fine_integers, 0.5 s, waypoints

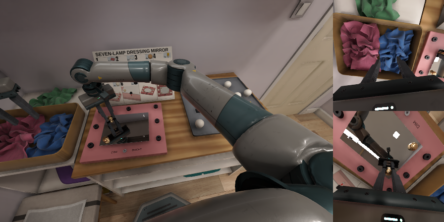R 600 118 58, 0 0 -100, -38 93 0, 24. L 611 413 155, 0 0 -100, 12 -99 0, 60. Base. Head -19 49. Camera 130 -23 568, 62 -21 -76, -33 -95 0
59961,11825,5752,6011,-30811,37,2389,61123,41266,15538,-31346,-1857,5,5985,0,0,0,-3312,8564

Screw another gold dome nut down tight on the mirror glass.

60009,11848,5828,-12648,-28727,42,17,61106,41227,15543,-31413,-1866,31,5985,-17,-31,5,-3305,8564
